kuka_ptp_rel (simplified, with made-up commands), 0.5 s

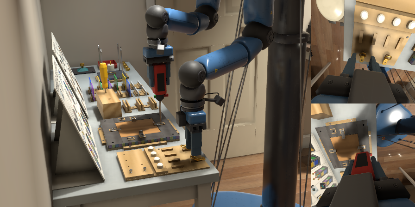R joints -47 14 91 0 -105 127, 377 106 178, 1 0 -100, -98 -18 -1, 46. L joints 37 -9 94 0 -86 -30, 316 395 53, 0 0 -100, 12 -99 0, 40. Torso joints 816. Base. Camera 526 1508 585, -9 -94 -33, -99 11 -5

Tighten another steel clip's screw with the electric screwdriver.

R: PTP_REL {A1 0.19, A2 0.30, A3 2.71, A4 -0.30, A5 -3.11, A6 -3.54}
R: GRIP(36.7)
L: PTP_REL {A1 0.04, A2 -0.22, A3 0.29, A4 0.01, A5 0.00, A6 -0.04}
